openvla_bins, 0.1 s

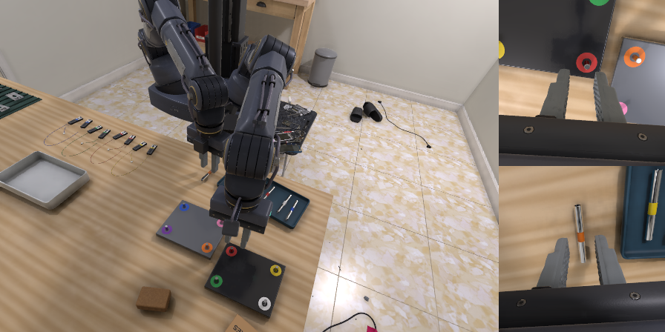R -112 -2 730, -10 72 68, 86 41 -31, 26. L -28 157 555, -12 77 62, -95 -28 16, 24. Camera 548, 10 -72 -69

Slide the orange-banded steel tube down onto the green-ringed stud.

128 130 131 128 128 128 60 126 132 130 128 128 128 56
